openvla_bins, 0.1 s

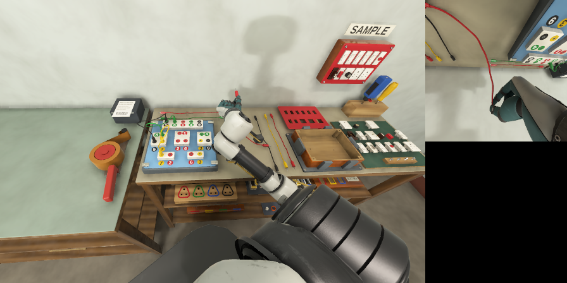R 96 -168 647, 34 -82 46, -50 26 82, 0, tips 15 38 124, 17 54 125, 6 44 66, -10 41 58, -22 40 53. Base. Head -38 46. Camera 578, 5 -64 -77

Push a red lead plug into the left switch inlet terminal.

117 130 139 117 114 121 0 128 128 128 128 128 128 128 128 128 128 128 128 128 128 128 128 128 128 128 128
